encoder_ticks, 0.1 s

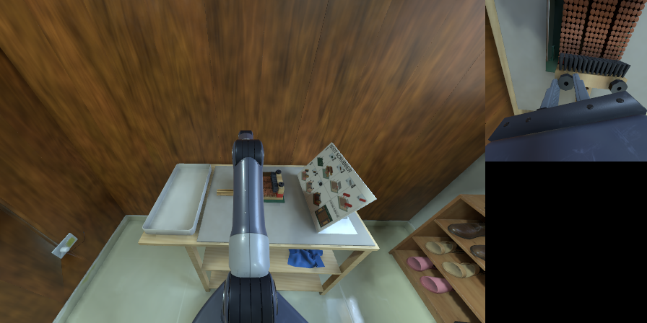R joints 47 64 40 0 75 -112, 493 -465 931, 0 -1 -100, -91 41 -1, 29. Torso joints 527. Base. Camera 0 88 1566, 54 -58 -61, -73 -68 0
2582,2777,2507,2044,2902,770,29,527,0,0,2048

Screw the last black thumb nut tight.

2582,2777,2507,2047,2904,1082,0,527,0,0,2048
